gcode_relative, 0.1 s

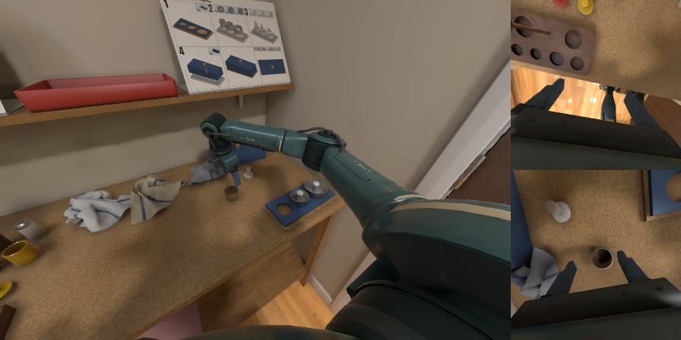R 575 -233 134, 5 -20 -98, -100 -7 -4, 76. L 388 319 258, 0 0 -100, 0 -100 0, 110. Base. Head -32 36. Camera 104 -46 520, 69 -43 -58, -52 -85 0

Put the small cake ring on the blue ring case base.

T1 G91 G1 X-0.5 Y2.2 Z-4.9 A0.4 B0.3 C-0.2 S75.6
